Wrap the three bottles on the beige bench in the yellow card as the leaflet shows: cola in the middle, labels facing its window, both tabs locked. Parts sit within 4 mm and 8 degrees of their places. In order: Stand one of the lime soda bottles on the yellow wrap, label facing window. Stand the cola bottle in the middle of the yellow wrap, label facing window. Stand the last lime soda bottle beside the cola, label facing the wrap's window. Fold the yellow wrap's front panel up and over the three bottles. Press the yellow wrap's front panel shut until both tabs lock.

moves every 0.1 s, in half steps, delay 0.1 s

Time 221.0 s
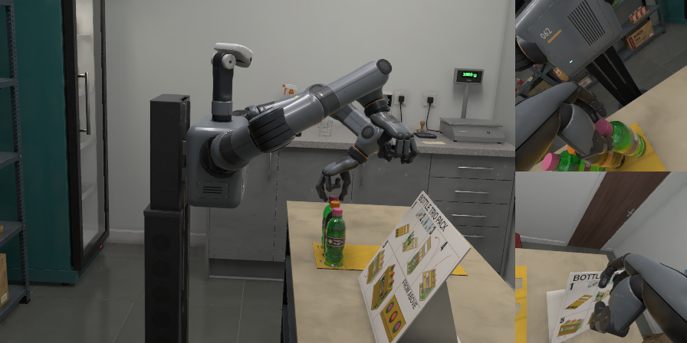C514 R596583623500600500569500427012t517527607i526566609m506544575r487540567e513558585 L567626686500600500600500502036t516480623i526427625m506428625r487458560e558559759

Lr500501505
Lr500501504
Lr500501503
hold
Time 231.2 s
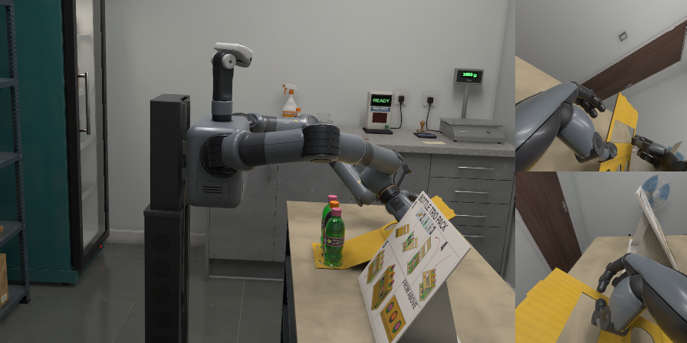C514 R630636642571571498496501400003t518531608i525557610m506545564r486543556e545570608 L633635701479497402404482521056t516490623i527417625m506417625r487460566e553591793

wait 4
R498498502
hold
R498498502
hold
hold
L496504496500500498500
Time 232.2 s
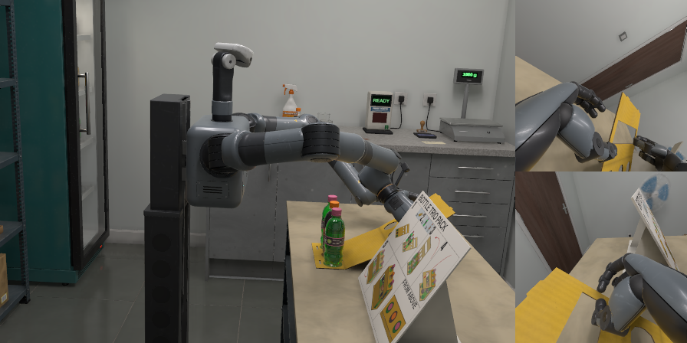C514 R629635642571570497496500400003t517531608i525557610m506545564r486543556e545569608 L634635701479497402404482521056t516490623i527417625m506417625r487460566e553591793

L495508489
L496508476500500498500
L497502464
L496498461e507504487
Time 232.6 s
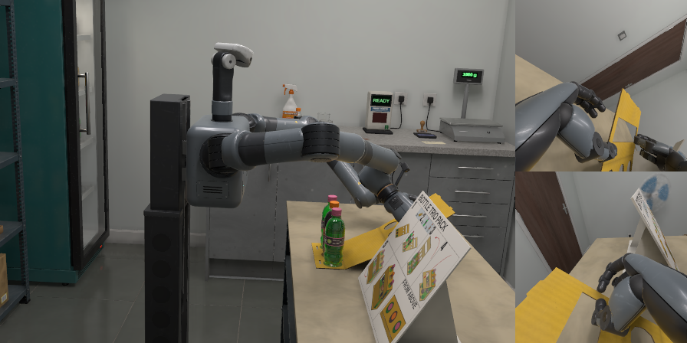C514 R629635643571570497496500400003t517531608i525557610m506545564r486543556e545569608 L633637697479497402404483521056t516490623i527417625m506417625r487460566e553593792

L493494467e505496490
L492488479
L489486487
L490486495
